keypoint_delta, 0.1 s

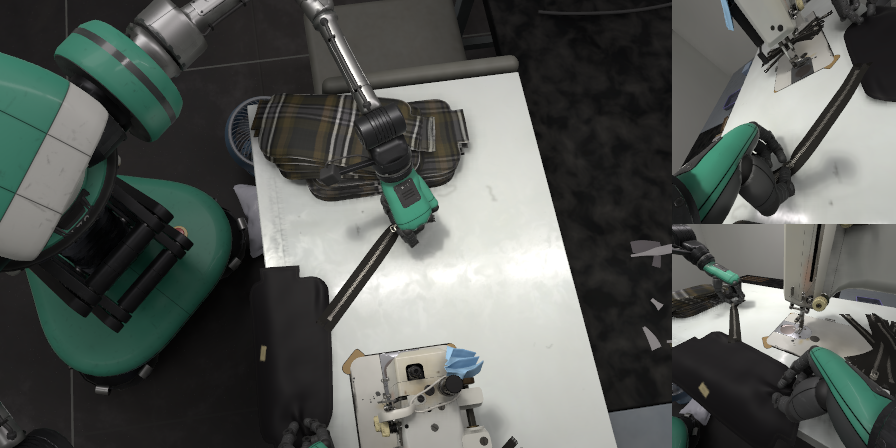R -47 1062 12, -17 82 55, 96 0 29, 1, tips 17 35 124, 16 57 125, 6 44 72, -10 40 65, -21 39 58. L 116 1066 343, 1 100 -1, -53 2 85, 1, tips 17 -34 107, 19 -55 109, 7 -45 63, -10 -43 56, -22 -42 51. Camera 1076, 1 95 31, 100 -1 0

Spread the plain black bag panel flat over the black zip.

R500505500503501501494501498t499500501i500500501r500500500l500499501 L532501507517499500508499505t501492496i502507496m500501501r500500500l500500500
